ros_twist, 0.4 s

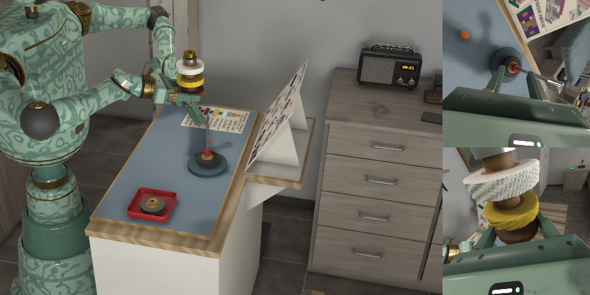R 554 -42 399, 81 54 -25, 56 -83 2, 77. L 503 185 161, 58 -18 -79, 53 -65 54, 47. Base. Camera 1062 -1537 1245, -22 80 -55, 96 28 1

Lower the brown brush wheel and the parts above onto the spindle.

right_twist: {linear: {x: 0.000, y: 0.000, z: 0.000}, angular: {x: 0.00, y: 0.00, z: 0.00}}
right_gripper: {position: 0.067}
left_twist: {linear: {x: 0.027, y: 0.037, z: 0.111}, angular: {x: -0.88, y: 0.61, z: 1.65}}
left_gripper: {position: 0.047}
cmd_vel: {linear: {x: 0.000, y: 0.000}, angular: {z: 0.000}}
